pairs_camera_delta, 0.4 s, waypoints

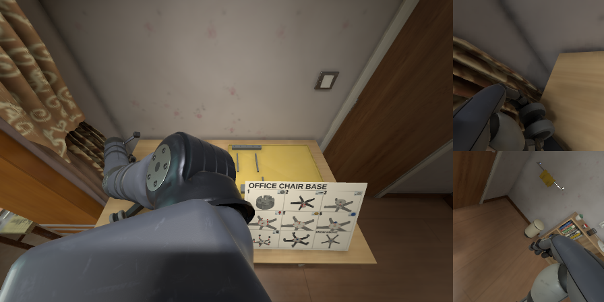R 490 341 13, 0 67 74, 95 -23 21, 96, tips 15 -12 123, 21 106 124, 4 106 125, -13 107 122, -28 104 102. L -530 44 906, 3 65 76, 76 48 -44, 40, tips 16 -17 124, 23 -72 125, 6 -72 125, -10 -43 56, -22 -42 51. Base. Head 72 48. Camera 770, 0 -67 -74

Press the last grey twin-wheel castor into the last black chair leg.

R: position x=-3 y=-5 z=+2 rotation rx=-0.2 ry=+0.1 rz=-0.1 thumb thumb_x=+0 thumb_y=+0 thumb_z=+0 | L: position x=-2 y=+7 z=+6 rotation rx=-0.6 ry=+0.0 rz=-0.2 grip=-15 thumb thumb_x=+4 thumb_y=-43 thumb_z=-15 index index_x=-2 index_y=+21 index_z=-6 middle middle_x=-1 middle_y=+19 middle_z=-7 ring ring_x=+0 ring_y=+0 ring_z=+0 little little_x=+0 little_y=+0 little_z=+0 | base forward=+0 left=+0 turn_left=+0.0
